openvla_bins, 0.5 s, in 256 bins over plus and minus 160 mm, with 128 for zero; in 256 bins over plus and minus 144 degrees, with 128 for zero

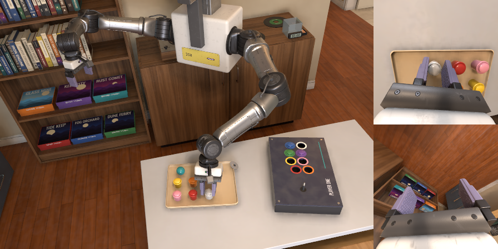R -470 -209 1465, 10 76 65, -43 62 -66, 94. L 79 242 1205, 1 96 30, -98 -5 19, 30. Base. Camera 1860, -10 -74 -66

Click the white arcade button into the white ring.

128 128 128 128 128 128 255 128 128 128 128 128 128 33 128 128 128
